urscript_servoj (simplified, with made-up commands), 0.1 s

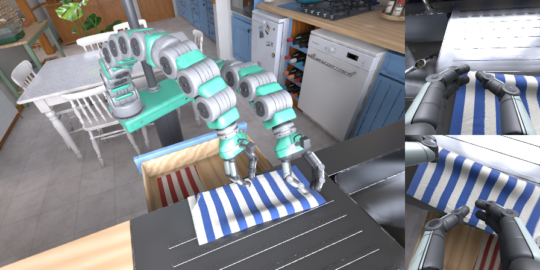R joints 9 17 -8 11 10 19 92, 869 -168 973, 43 2 -90, 3 -100 -1, 9, tips 0 -14 145, 12 13 147, -12 13 147. L joints -36 28 13 -3 4 19 75, 1003 -77 977, 72 -22 -65, -36 -93 -9, 9, tips 0 14 146, 12 -13 146, -12 -13 146. Camera 1141 -469 1495, -64 41 -65, 62 77 -13
right: servoj([0.1497, 0.2960, -0.1460, 0.1925, 0.1779, 0.3395, 1.6028])
right: rq_move(236)
right: set_thumb([0.000, -0.014, 0.145])
right: set_index([0.012, 0.013, 0.147])
right: set_middle([-0.012, 0.013, 0.147])
left: servoj([-0.6305, 0.4915, 0.2258, -0.0499, 0.0666, 0.3354, 1.3054])
left: rq_move(236)
left: set_thumb([0.000, 0.014, 0.146])
left: set_index([0.012, -0.013, 0.146])
left: set_middle([-0.012, -0.013, 0.146])

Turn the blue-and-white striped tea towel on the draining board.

right: servoj([0.1463, 0.3105, -0.1541, 0.1718, 0.1660, 0.3558, 1.6129])
right: set_thumb([0.000, -0.014, 0.146])
left: servoj([-0.6197, 0.5000, 0.2127, -0.0568, 0.0691, 0.3327, 1.4420])
left: rq_move(235)
left: set_thumb([0.000, 0.014, 0.145])
